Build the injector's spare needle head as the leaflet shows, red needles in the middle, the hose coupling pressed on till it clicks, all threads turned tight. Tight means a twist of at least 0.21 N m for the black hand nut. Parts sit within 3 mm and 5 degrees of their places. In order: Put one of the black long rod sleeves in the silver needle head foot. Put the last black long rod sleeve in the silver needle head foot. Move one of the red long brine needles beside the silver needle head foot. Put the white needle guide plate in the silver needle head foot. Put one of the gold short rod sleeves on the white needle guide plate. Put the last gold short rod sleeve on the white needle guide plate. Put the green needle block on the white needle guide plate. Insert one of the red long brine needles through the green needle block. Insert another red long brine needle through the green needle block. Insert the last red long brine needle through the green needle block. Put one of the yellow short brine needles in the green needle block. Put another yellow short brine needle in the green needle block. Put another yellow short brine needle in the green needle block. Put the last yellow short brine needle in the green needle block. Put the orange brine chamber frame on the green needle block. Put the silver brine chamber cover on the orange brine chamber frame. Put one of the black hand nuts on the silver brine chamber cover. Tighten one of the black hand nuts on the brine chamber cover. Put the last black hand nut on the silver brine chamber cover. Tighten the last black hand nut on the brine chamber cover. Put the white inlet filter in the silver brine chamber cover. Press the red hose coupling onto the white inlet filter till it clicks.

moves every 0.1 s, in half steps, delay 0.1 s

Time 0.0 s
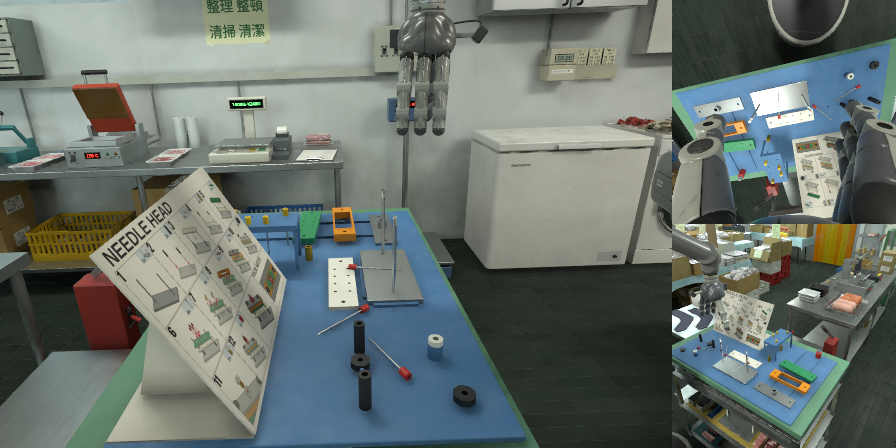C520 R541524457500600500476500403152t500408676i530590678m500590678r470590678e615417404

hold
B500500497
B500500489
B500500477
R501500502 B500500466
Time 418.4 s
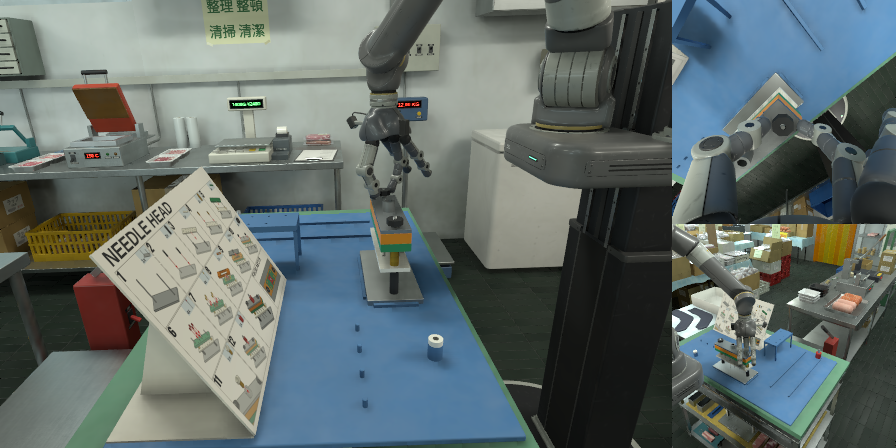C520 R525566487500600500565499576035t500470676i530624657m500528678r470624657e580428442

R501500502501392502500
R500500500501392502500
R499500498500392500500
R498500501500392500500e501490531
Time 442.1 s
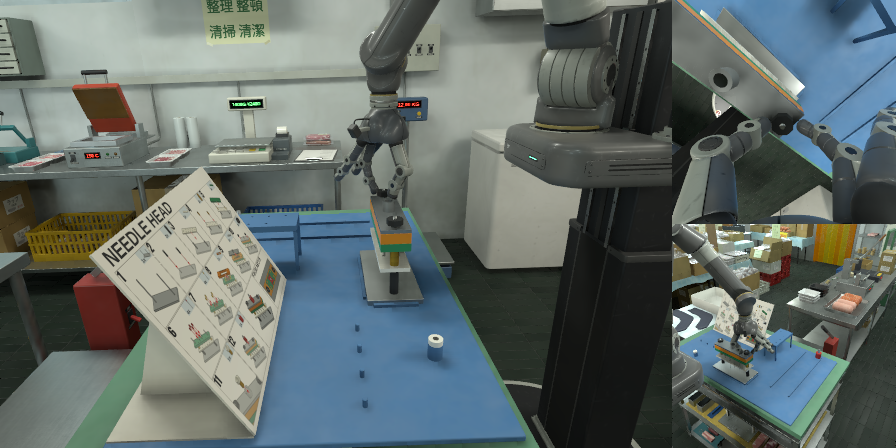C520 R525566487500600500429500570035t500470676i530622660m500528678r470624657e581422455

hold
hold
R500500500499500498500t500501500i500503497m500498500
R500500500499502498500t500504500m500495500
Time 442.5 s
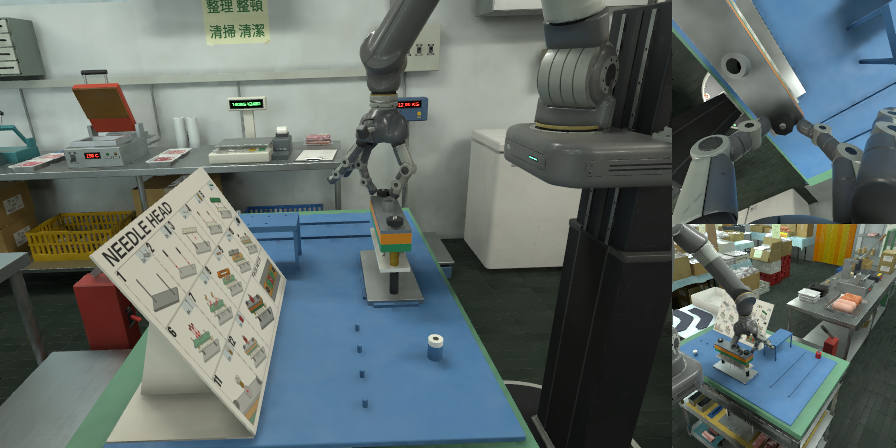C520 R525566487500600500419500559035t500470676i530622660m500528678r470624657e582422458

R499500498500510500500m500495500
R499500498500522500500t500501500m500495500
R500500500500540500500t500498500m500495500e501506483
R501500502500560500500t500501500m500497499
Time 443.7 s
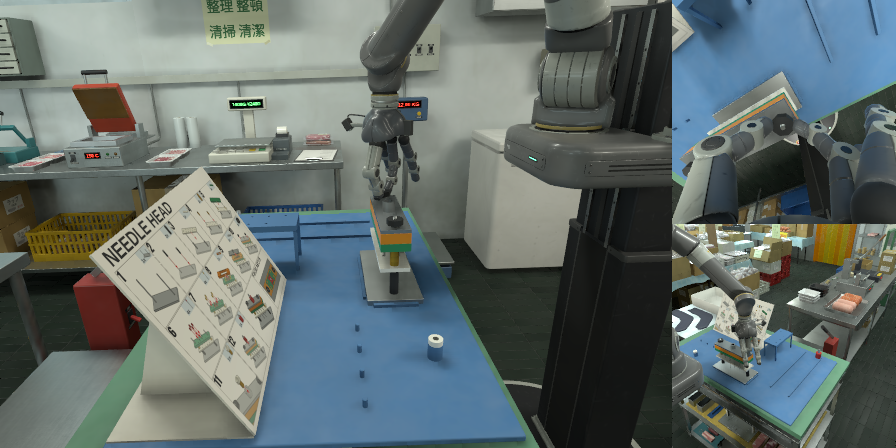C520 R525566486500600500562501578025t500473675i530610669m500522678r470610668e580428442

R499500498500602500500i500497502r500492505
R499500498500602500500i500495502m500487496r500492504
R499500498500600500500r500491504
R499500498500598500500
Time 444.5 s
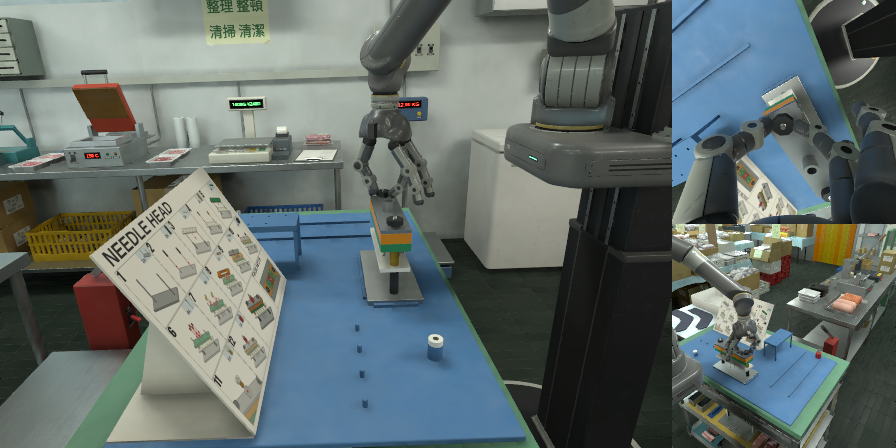C520 R525566486499600501580501440025t500473675i530596675m500522678r470595676e578437427

hold
R500500500499504498500
hold
hold
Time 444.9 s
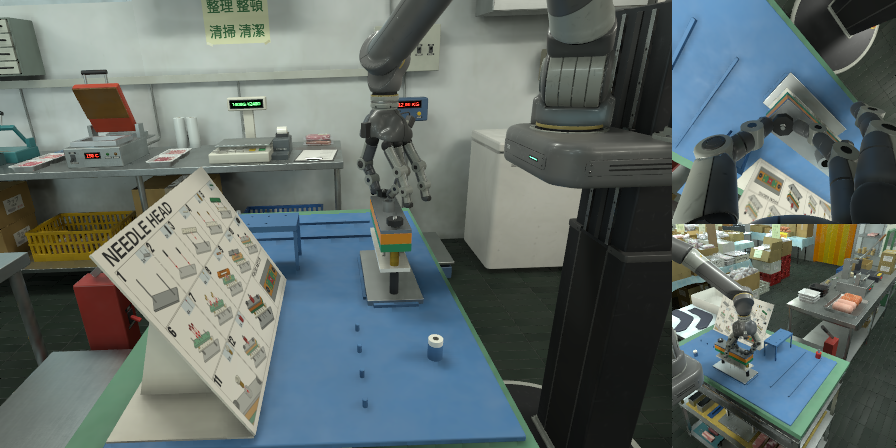C520 R525566486500600500566500425025t500473676i530595676m500522678r470595676e577439425

Rt500507498m500488496
Rt500503499m500495498
Rt500499500m500501500
Rt500498500m500502500
Rt500497500m500503500
Rt500497500m500503500
hold
Rt500499500i500512494m500503500r500512494
Ri500517491r500517491
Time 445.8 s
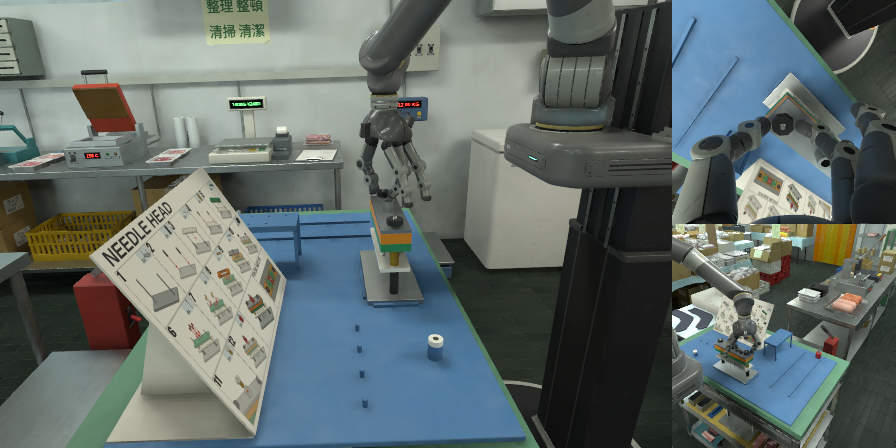C520 R525566486500600500567500425033t500469676i530595676m500526678r470595676e577439425

R500498500500492500500i500517490r500517490
R500498500500482500500i500516489r500515490
R500500500500464500500i500513490r500513491
R500500500500446500500i500509493r500510492
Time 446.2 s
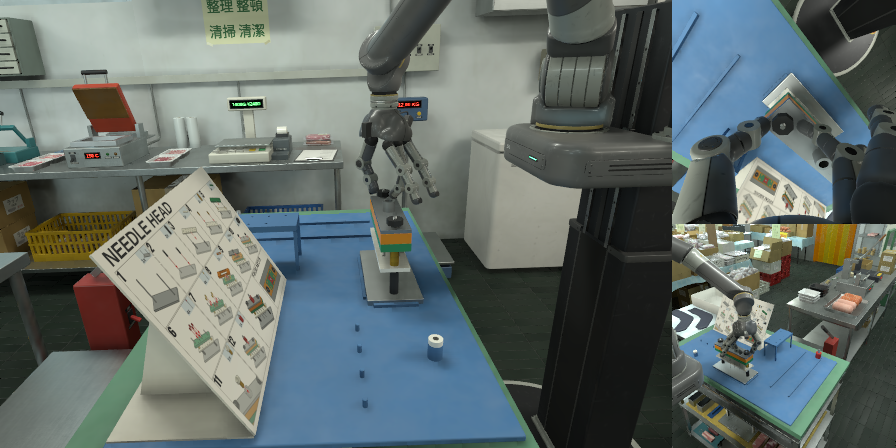C520 R525566486500600500571500430036t500469676i530615665m500528678r470614665e577439426

R499500503500426500500i500505496
R501500502501408502500r500503497
R501500502500402500500i500501499e507480524
R501500502500400500500
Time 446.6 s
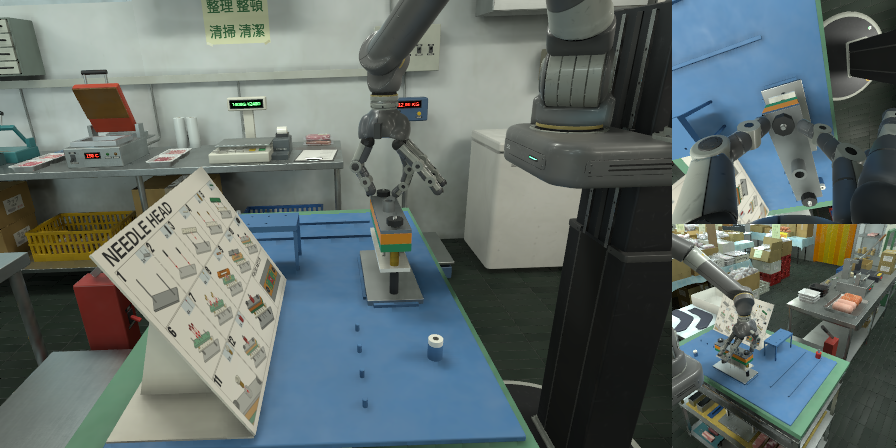C520 R525566486500600500598500478036t500469676i530624657m500528678r470624658e578435430

R500500500500400500500
R500498500500398500500
R501498502500396500500
R498500501500396500500
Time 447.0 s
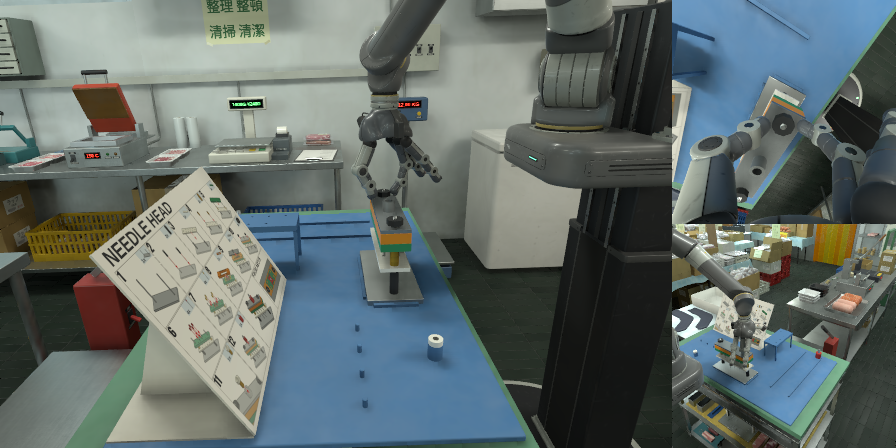C520 R525566486500600500585500553036t500469676i530624657m500528678r470624657e579430437

R498500501500396500500e506474556
R500500500500394500500
R499498503498392501500
R500500500500392500500
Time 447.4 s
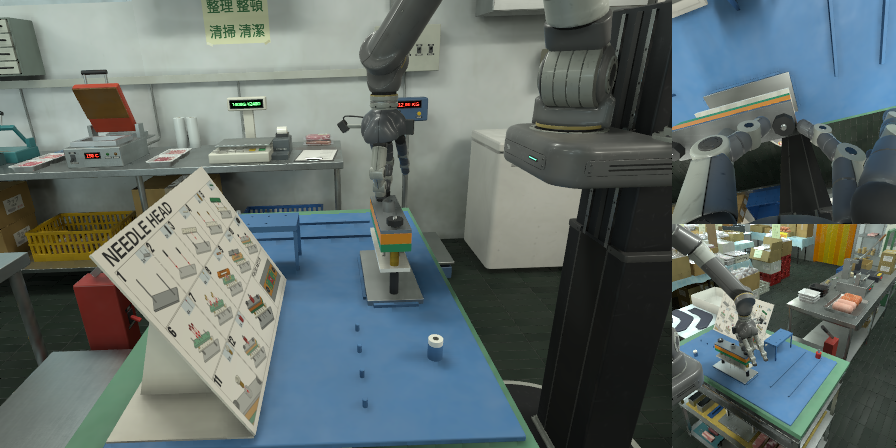C520 R525566486500600500520500598036t500469676i530625657m500528678r470624657e581425448

R497500499500392500500
R499500498500390500500
R498498501500390500500
R500498500500416500500
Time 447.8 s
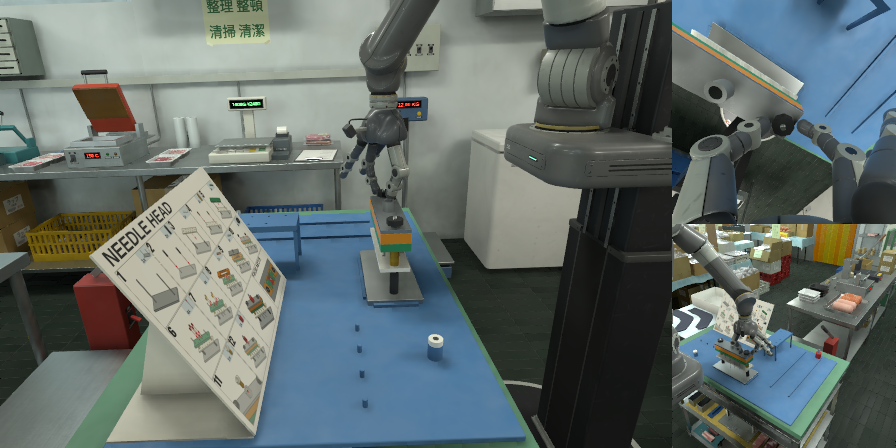C520 R524566486500600500440500580036t500469676i530625657m500528678r470624657e581422457

R500500500500462500500
hold
hold
hold
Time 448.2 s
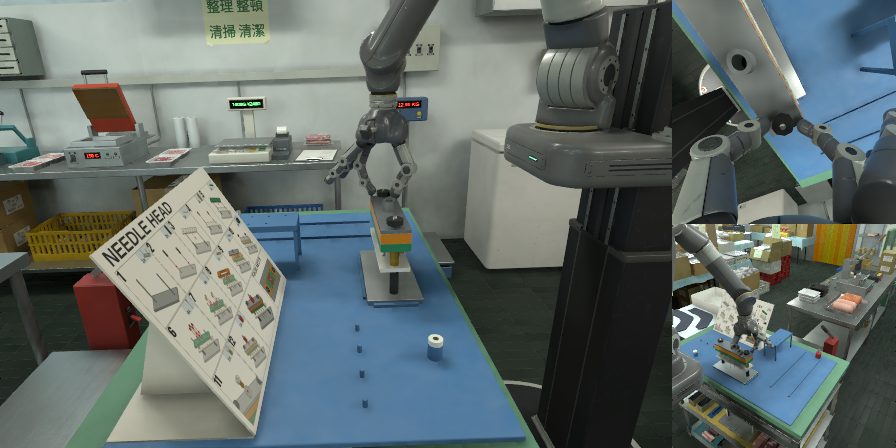C520 R524566486500600500414500551036t500469676i530625657m500528678r470624657e582421460

Rt500505500m500495500
R500500500500502500500
R500500500500510500500m500495500
R501500502500522500500t500499500m500495500
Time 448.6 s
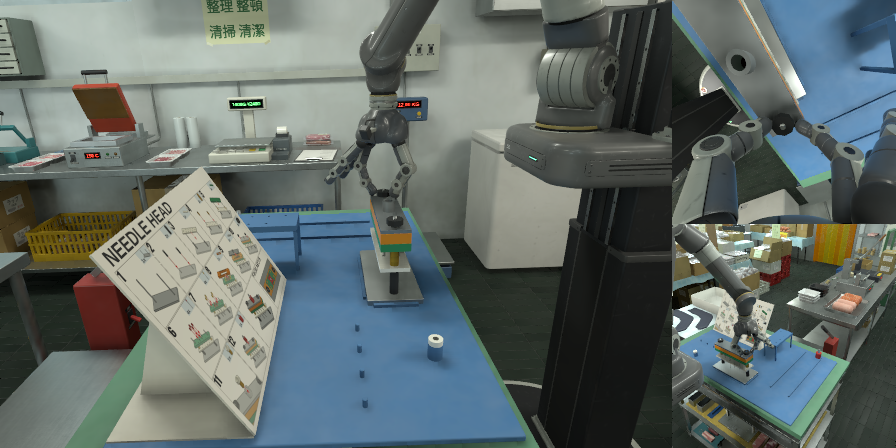C520 R524566486500600500415500552030t500472676i530625657m500525678r470624657e582421460

R500500500500540500500m500495500
R500500500500560500500t500502499m500497499
R502500499500582500500t500507498i500496503m500493497r500496504e497508471
R503500501500600500500t500510497i500493506m500488495r500493506
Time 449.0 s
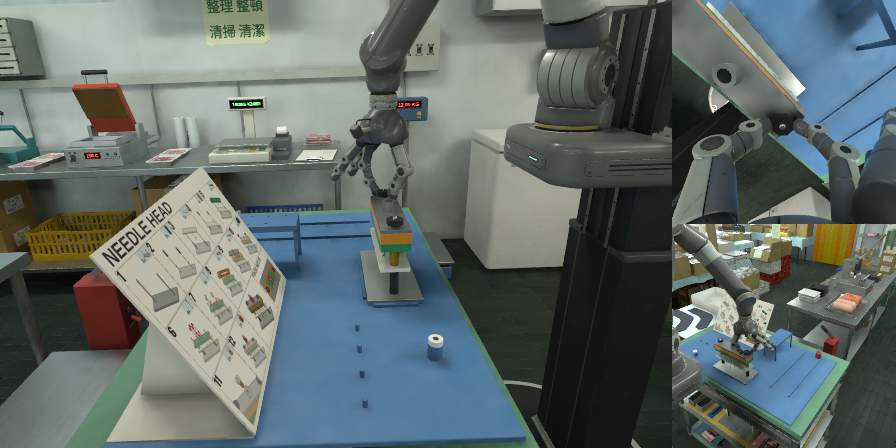C520 R524566487500600500434500575028t500471676i530625657m500522679r470624657e582422458

R503500501500608500500i500492506m500487495r500493506
R503498501500610500500i500492506m500487495r500492506
R502498499500608500500i500492506r500492506
R502500499500608500500i500492505r500492506e496518455
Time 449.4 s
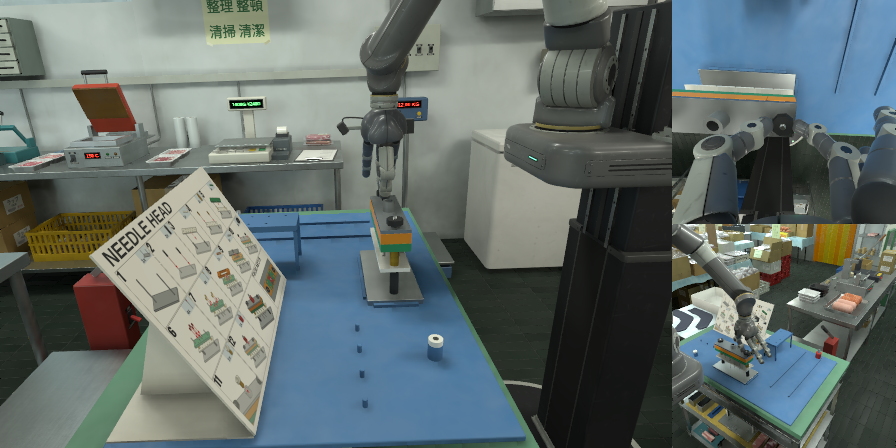C520 R525566487500600500509500600025t500473675i530616664m500521678r470617663e581424450

R502500499500608500500i500492505r500492505
R500498500500606500500i500492505r500492505
R500498500500606500500i500492505r500492505
R499500498500604500500i500492505r500492505
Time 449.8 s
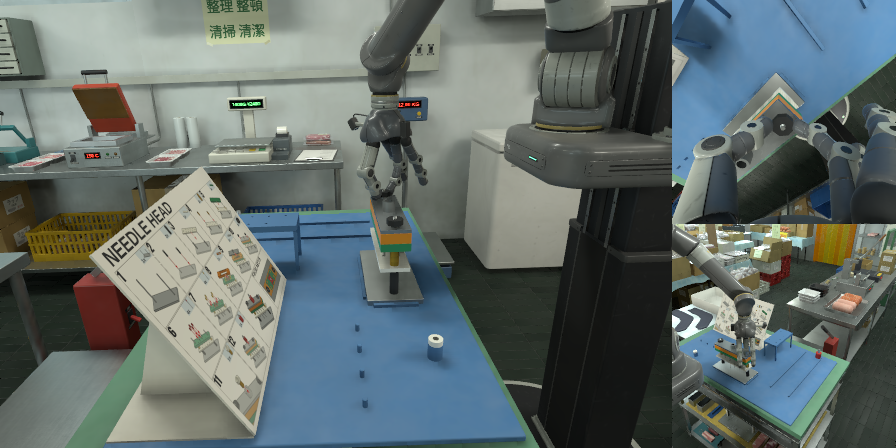C520 R525566486500600500579500561025t500473675i530606670m500521678r470607670e580428441

R499500498500602500500i500491504r500494503
R499498498500602500500
R499498498500602500500
R499500498500600500500i500499501r500497501
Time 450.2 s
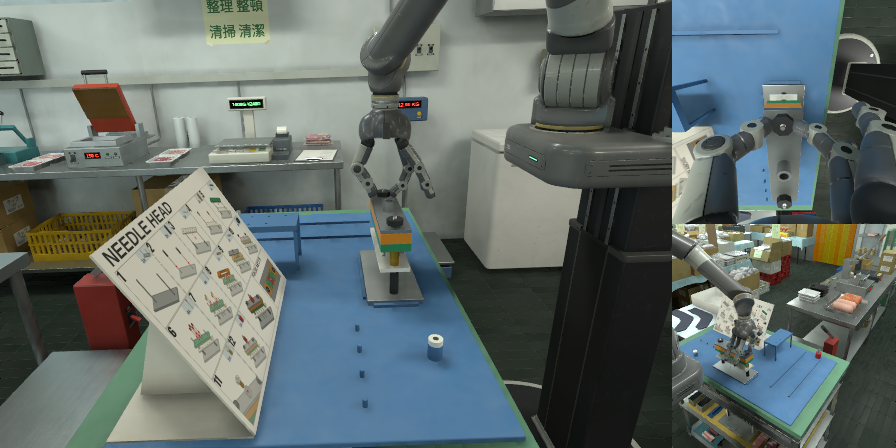C520 R525567486500600500599500486025t500473675i530596675m500522678r470599675e579433433

R497500499500598500500
R498498501500568500500r500497501
R498498501500528500500
hold
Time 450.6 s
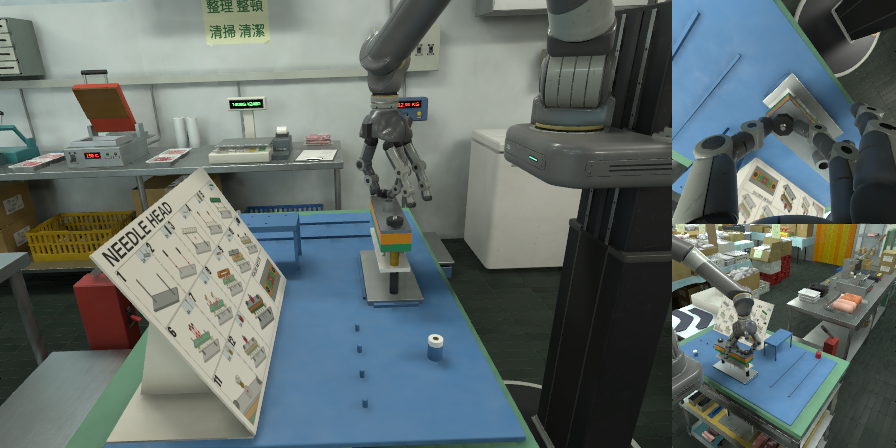C520 R525567486500600501568501427025t500473675i530595676m500522678r470596676e578437427

hold
Rt500505499m500491498
Rt500501500m500498500
Rt500499500m500501500
R500500500t500497500m500502500
Rt500496500m500502499
Rt500497500
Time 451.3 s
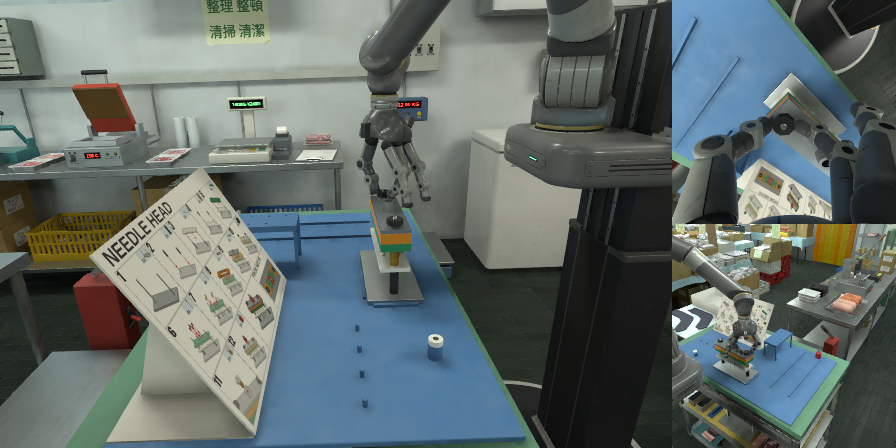C520 R525566486500600500567500425031t500471676i530595676m500525678r470595676e578437427

Rt500500499
Rt500501500i500509496m500503500r500509496
R500500500500498500500t500501500i500517491r500517491
R500500500500490500500t500500501i500521487r500517490
R500500500500476500500t500499500i500518487r500516489
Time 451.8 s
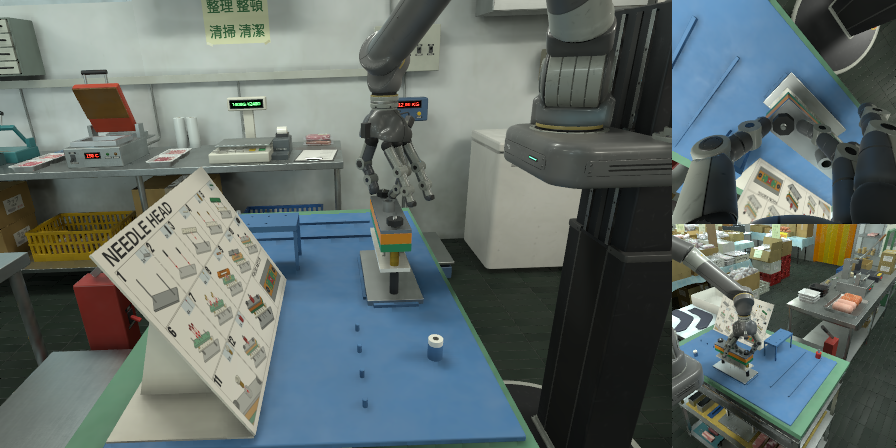C520 R525566486500600500568501427034t500471675i530607670m500527678r470607670e578437427

R501500502500456500500t500499500r500514489
R501500502500438500500i500508493r500511492e503490512
R501498502500420500500
R500498500500406500500i500503497r500503498
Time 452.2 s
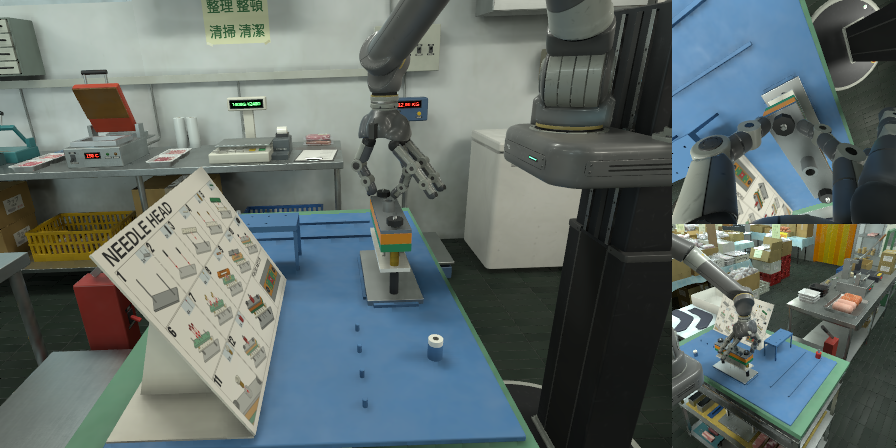C520 R525567486500600500591500458035t500470676i530622659m500528678r470623658e578436429

R501500502500400500500
R501500502500398500500
R500500500500396500500
R500500500500396500500
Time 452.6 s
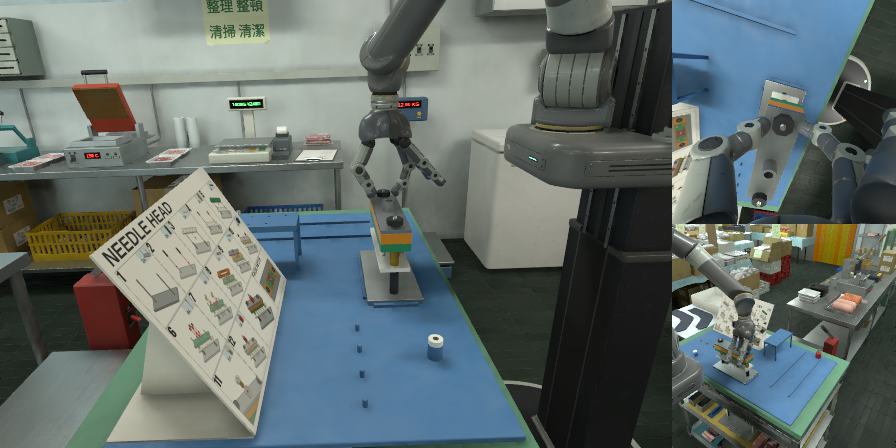C520 R525566486500600500594500533035t500470676i530624657m500528678r470624658e579431437

R501500502500394500500r500501499
R499498503500394500500
R498498501500392500500e506484534
R499500498500392500500
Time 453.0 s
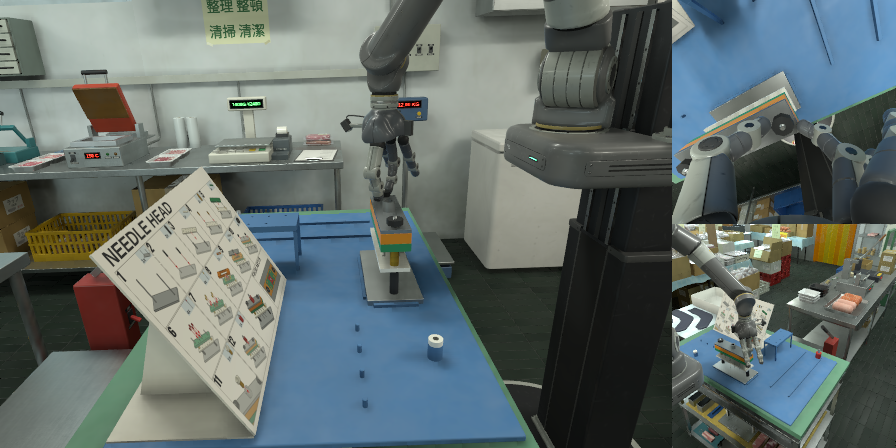C520 R525566487500600500540500592035t500470676i530624657m500528678r470623658e580426446

R500500500500392500500r500502498
R498500501498392501500
R498500501498392501500
R500498500500394500500
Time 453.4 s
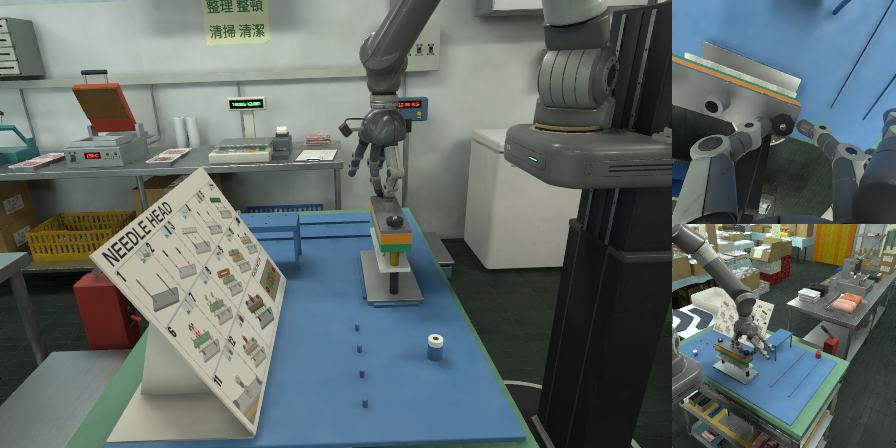C520 R525567487500600499459501591035t500470676i530624657m500528678r470623659e581423454

R499498498500430500500
R500500500500474500500
hold
hold
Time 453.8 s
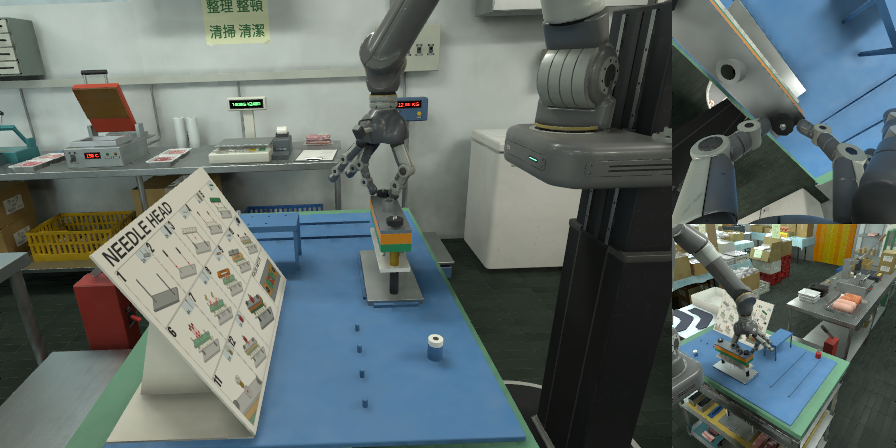C520 R524566486500600500424500566035t500470676i530624657m500528678r470623659e582422459

Rt500502500m500498500r500502498
Rt500504500m500495500
Rt500504500
Rt500504500m500495500
R500498500501500502500t500499500m500495500
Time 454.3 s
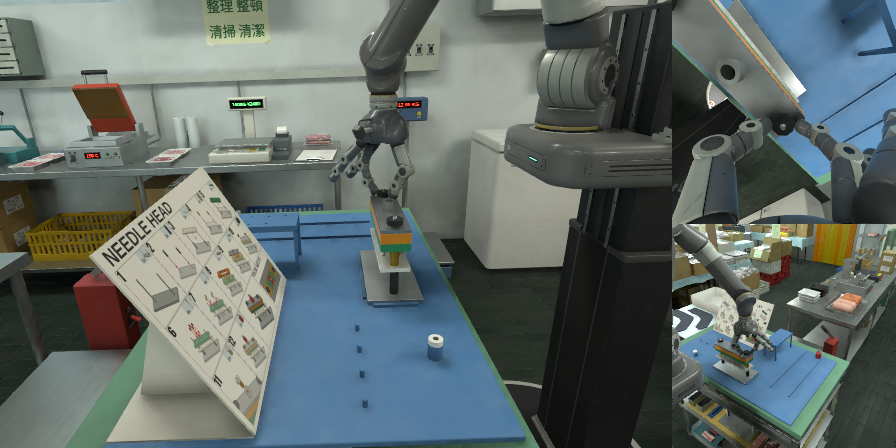C520 R525566486500600500425500566029t500472676i530624657m500524678r470622659e582422459

Rt500501500m500499500
R501500502500510500500t500507498i500498502m500491497r500501499
R501500502500522500500t500514495i500495504m500481492r500497502
R500500500500540500500t500518494i500493506m500475489r500493505e496506479
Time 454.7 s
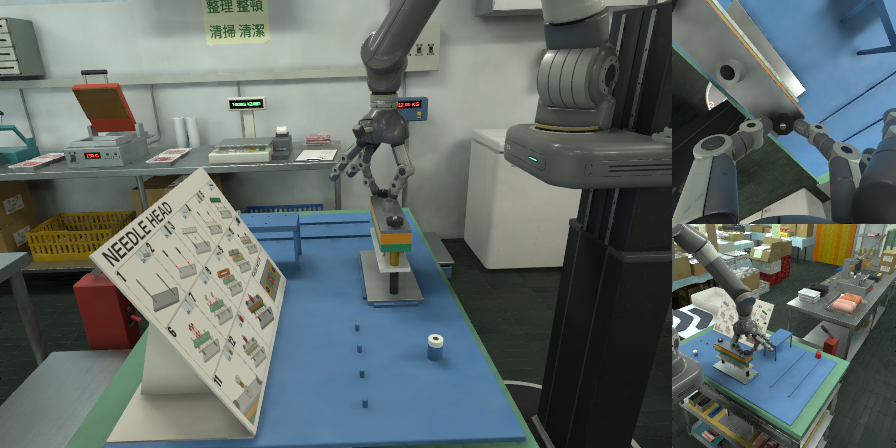C520 R525566487500600500427500568027t500473676i530624657m500522678r470622660e582422459

R500500500500558500500i500492506r500493506
R500498500500580500500t500517494i500492506m500476490r500495503
R500498500500600500500i500492506r500498502
R500500500500606500500i500492505r500496502
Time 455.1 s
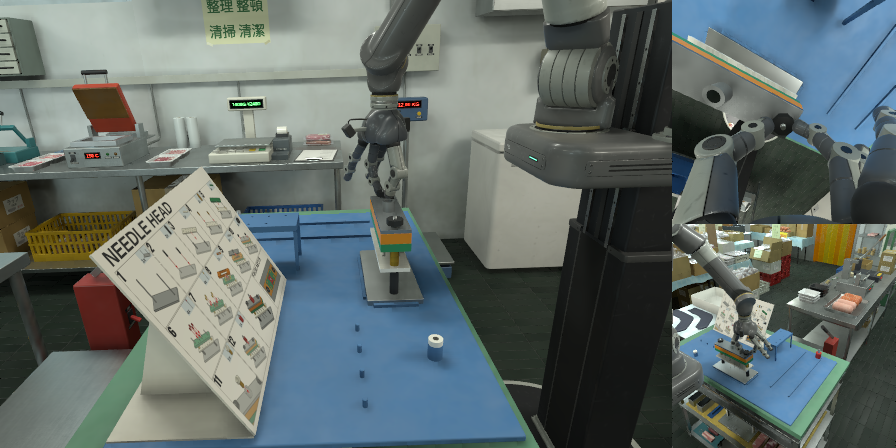C520 R525566487500600500463500593024t500474675i530615664m500521677r470611668e581423454

R500498500500608500500i500492505r500493504
R500498500500608500500i500492505r500493504
R500498500500608500500i500492504r500493504
R500498500500606500500i500492504r500494503
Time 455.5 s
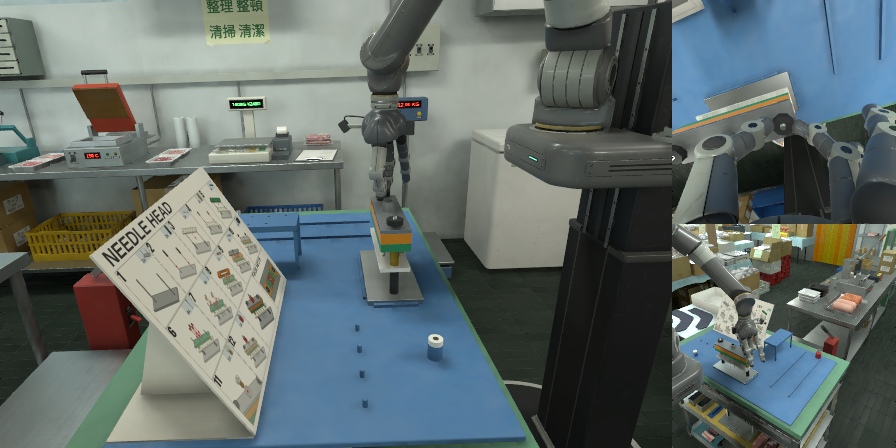C520 R525567486500600500543500590024t500474675i530606670m500521677r470604672e580426446

R500498500500604500500i500492504
R500498500500590500500r500496502e493522461
R500498500500566500500
R500498500500550500500i500498501m500475490r500497501
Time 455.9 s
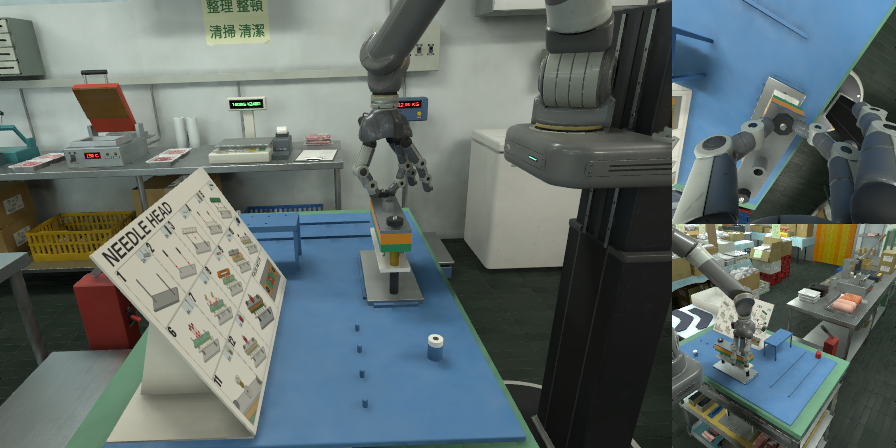C520 R525567486500600500594500535024t500474675i530596675m500521677r470598675e579430437

R501498502500544500500
R501498502500544500500
R500498500500546500500
R500498500500548500500
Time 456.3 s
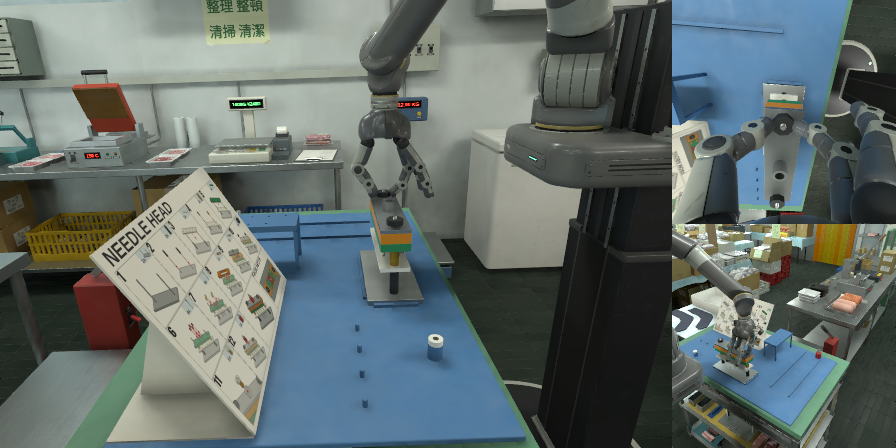C520 R525567486500600500600500500024t500474675i530595676m500521678r470595676e579433433

R501498502500546500500
R501498502500536500500
hold
hold
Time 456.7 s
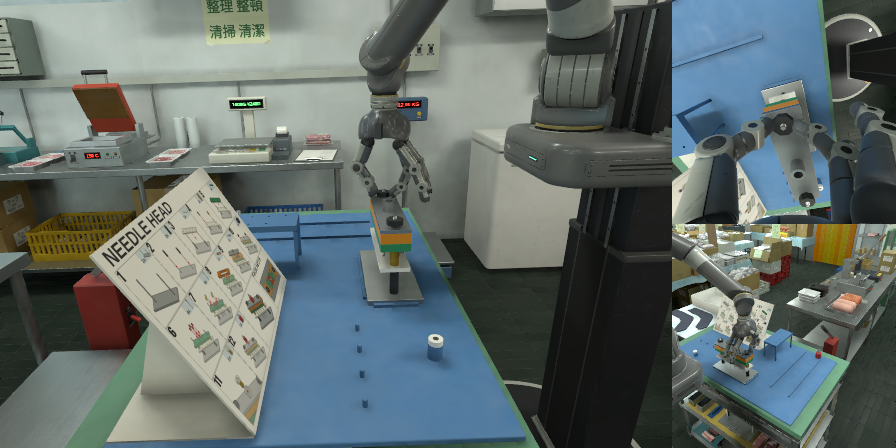C520 R525566486500600500595500468024t500474675i530595676m500522678r470595676e578435431

hold
hold
R500498500500506500500
R500498500500524500500
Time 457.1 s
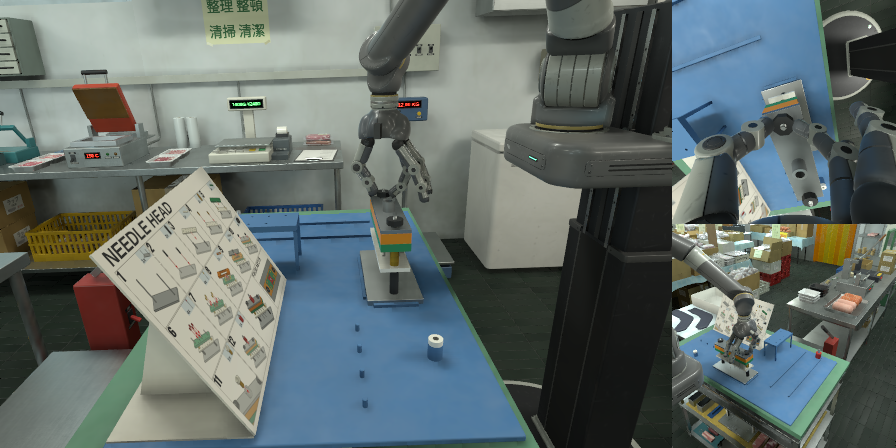C520 R525566486500600500594500467024t500474675i530595676m500522678r470595676e578435431

R500498500500540500500
R500500500500530500500
hold
hold
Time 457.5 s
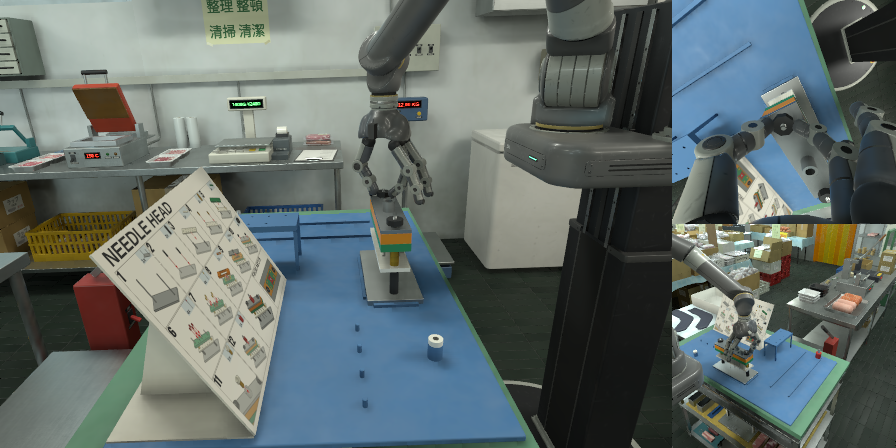C520 R525566486500600500587500450024t500474675i530595676m500522678r470595676e578436429

Rt500513496m500480493r500499500
Rt500504499m500493498r500499500
Rt500499500m500501500r500501500
Rt500498500m500502500r500501500
hold
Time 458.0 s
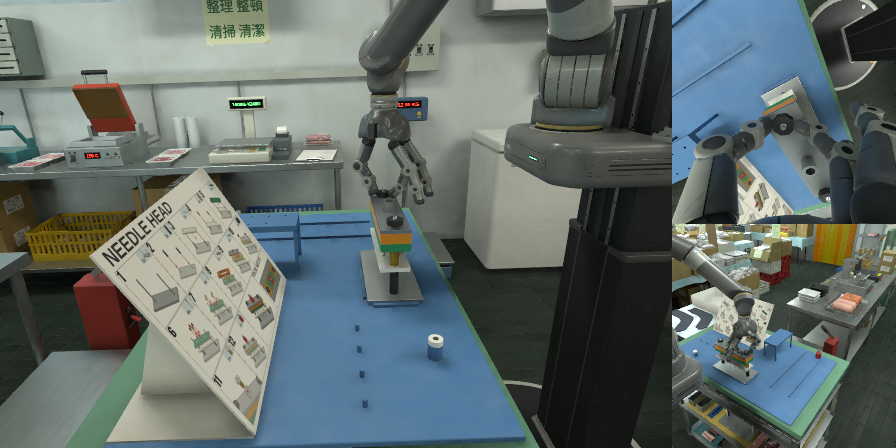C520 R525566486500600500587500450028t500473676i530595676m500524678r470596676e578436429

hold
R501500502500502500500
hold
R500498500
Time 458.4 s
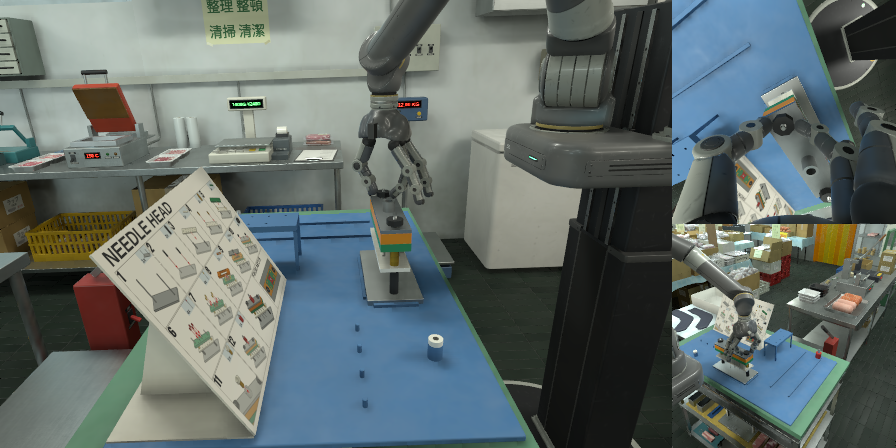C520 R525566486500600500586500449030t500472676i530595676m500525678r470596676e578436429

R500492500
R501484497t500500499
R503472479
R505464458t500501500i500509496m500501500r500508496
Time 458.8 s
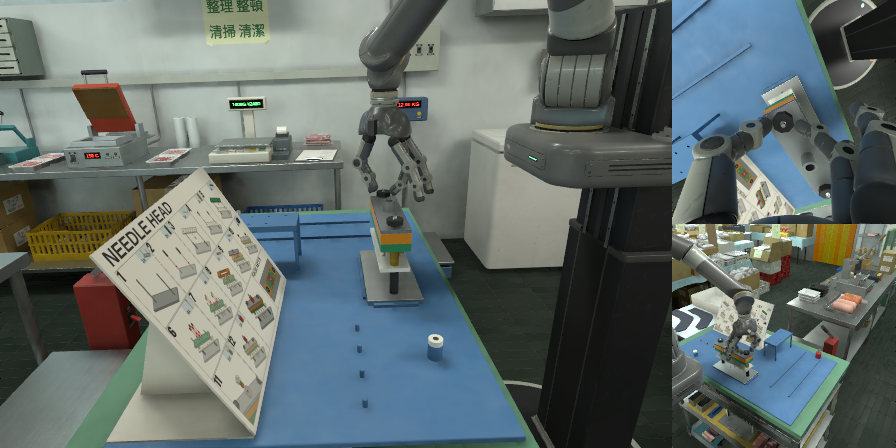C520 R525564485500600500586500449029t500472675i530595676m500524678r470596676e579435429

R509466431500502500500i500519490r500517491
R511472406t500500501i500520488r500517490
R514480387i500516489m500501500r500516489
R516486376500502500500i500512491r500512490
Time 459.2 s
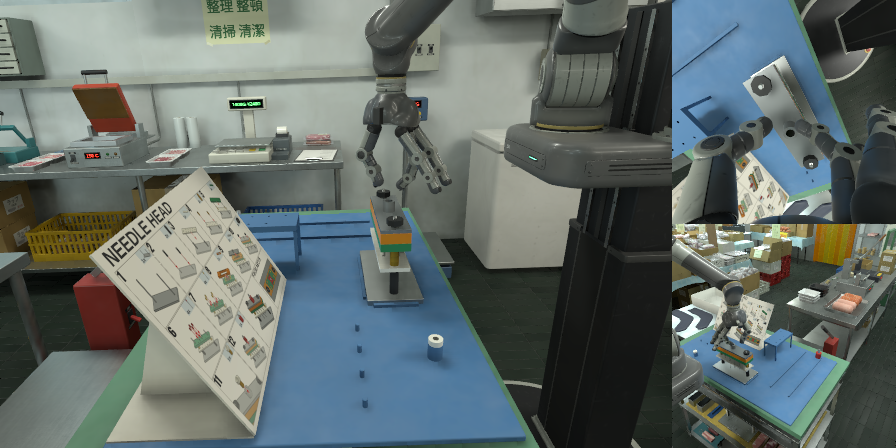C520 R527557468500600500585500448030t500472676i530613666m500525678r470612667e593432424

R516492373i500509493r500510492
R516496373499502498500
R516500373i500502498r500504497
R516506376497502499500
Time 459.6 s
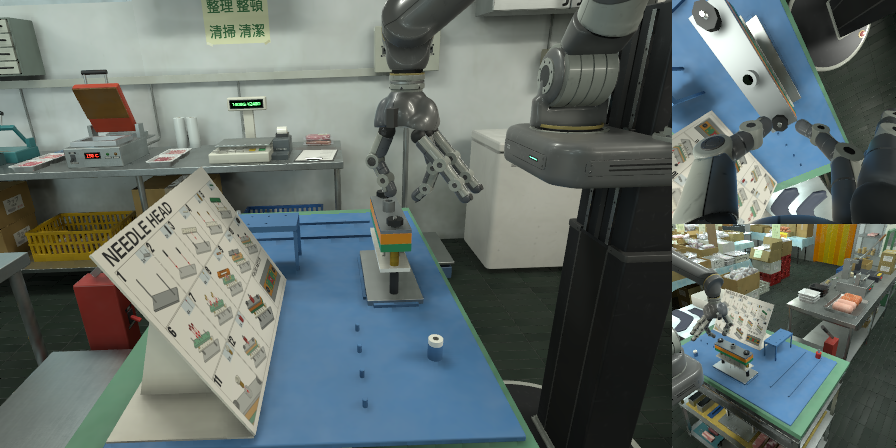C520 R531555441500600501584501446031t500472676i530624658m500526678r470624658e610434417

R514520385
R513538390i500503497e519534463
R511558401499502498500
R510576414
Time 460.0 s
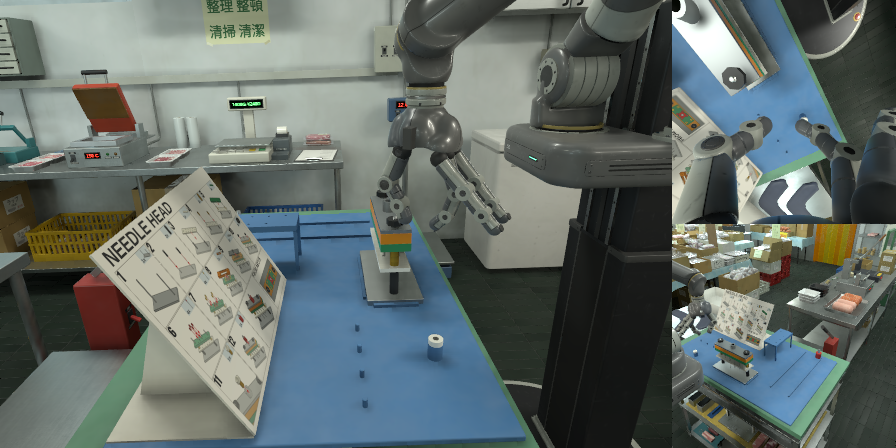C520 R534561416500600501584500445031t500472676i530622659m500526678r470625657e618439410

R509590424497502499500
R508594432
R505584443
R504568456498502501500
